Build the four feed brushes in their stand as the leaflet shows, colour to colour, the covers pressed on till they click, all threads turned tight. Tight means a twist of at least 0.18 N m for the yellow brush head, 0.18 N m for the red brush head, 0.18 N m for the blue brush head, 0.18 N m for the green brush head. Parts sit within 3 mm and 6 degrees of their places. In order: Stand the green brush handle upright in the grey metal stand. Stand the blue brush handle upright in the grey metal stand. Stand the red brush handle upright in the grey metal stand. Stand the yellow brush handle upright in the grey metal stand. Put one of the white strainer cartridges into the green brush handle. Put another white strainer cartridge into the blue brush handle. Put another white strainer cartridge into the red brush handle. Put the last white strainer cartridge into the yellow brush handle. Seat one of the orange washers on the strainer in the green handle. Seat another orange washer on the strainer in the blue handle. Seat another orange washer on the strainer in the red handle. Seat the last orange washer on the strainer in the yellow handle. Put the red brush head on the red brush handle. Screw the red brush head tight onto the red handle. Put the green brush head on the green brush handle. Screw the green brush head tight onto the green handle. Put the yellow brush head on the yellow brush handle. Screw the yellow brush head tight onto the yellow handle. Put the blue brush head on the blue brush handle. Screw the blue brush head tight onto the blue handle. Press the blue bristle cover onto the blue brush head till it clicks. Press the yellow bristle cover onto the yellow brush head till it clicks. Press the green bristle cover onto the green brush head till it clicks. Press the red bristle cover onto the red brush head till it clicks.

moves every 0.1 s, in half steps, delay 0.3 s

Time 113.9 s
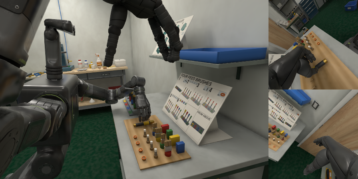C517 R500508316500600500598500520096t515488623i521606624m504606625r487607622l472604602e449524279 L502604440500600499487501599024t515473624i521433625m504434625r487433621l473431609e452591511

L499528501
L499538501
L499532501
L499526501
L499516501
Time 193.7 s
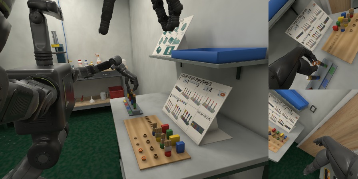C517 R500494316501600500598499520096t515488623i521606624m504606625r487607622l472604602e448510279 L491574494500600499403500525012t515466624i524439625m506439625r490460563l479461557e405545541

L499502527
hold
hold
hold
hold
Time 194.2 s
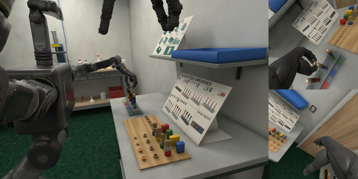C517 R500494316501600500598499520096t515488623i521606624m504606625r487607622l472604602e448510279 L490574510500600499403500522012t515466624i524439625m506439625r490460563l479461557e395541542

L501500499
L503500497
hold
hold
L500500500
hold
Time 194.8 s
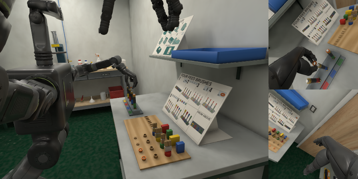C517 R500494316501600500598499520096t515488623i521606624m504606625r487607622l472604602e448510279 L491574509500600499403500522012t515466624i524439625m506439625r490460563l479461557e395541542

hold
L500506506484500504500
L500512508470500507500
L502518513459500510500
L502518513459500510500
L502518513459500510500
L502518513462500510500
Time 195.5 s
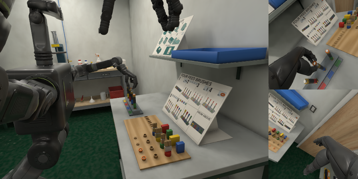C517 R500494316501600500598499520096t515488623i521606624m504606625r487607622l472604602e448510279 L490576510497599487403500522012t515466624i524439625m506439625r490460563l479461557e395542542

L501516507475500506500
L500512503
L497504494
L497500492503498500500
L497498489516498496500
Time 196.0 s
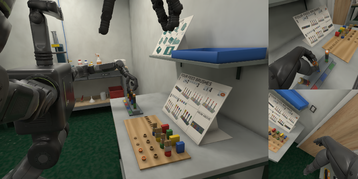C517 R500494316501600500598499520096t515488623i521606624m504606625r487607622l472604602e448510279 L490580511490591459403500523012t515466624i524439625m506439625r490460563l479461557e395544541

L498498490530500493500
L498498490540502491500
L500498492541500490500
L499500493541500490500
L499502493537500491500
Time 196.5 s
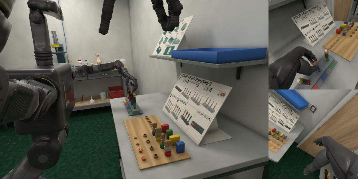C517 R500494316501600500598499520096t515488623i521606624m504606625r487607622l472604602e448510279 L490580510493596471403500522012t515466624i524439625m506439625r490460563l479461557e394543541

L500506497525500494500
L500508500511500497500
hold
hold
hold
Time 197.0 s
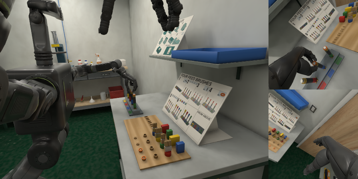C517 R500494316501600500598499520096t515488623i521606624m504606625r487607622l472604602e448510279 L490581509500600499402500522012t515466624i524439625m506439625r490460563l479461557e394542541

Lt501498500
Lt500499500i500501500m500501500
Lt500501500i500499500m500499500
Li500498500m500498500
Lt500502500i500498500m500497500
Lt500503500i500497500m500497500
